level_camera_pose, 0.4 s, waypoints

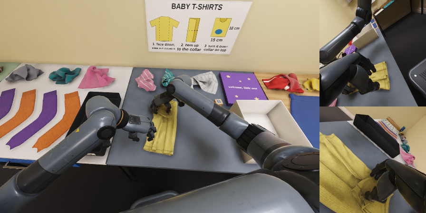R 12 636 454, 8 100 0, -100 8 6, 47, tips 17 15 124, 26 79 125, 6 79 124, -15 79 121. L -67 520 237, 1 100 -1, -98 0 -20, 30, tips 17 -24 124, 26 -70 125, 6 -70 125, -15 -70 121. Base. Head -14 53. Camera 663, 0 79 61, 100 0 0
R503659363508600500400508506047t500500500i500500500m500500500r500500500 L483630309501600499402500480030t500500500i500500500m500500500r500500500 B500500500 E500500

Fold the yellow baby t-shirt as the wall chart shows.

R504659364508600500400508506061t500494500i500506500m500507500r500506500
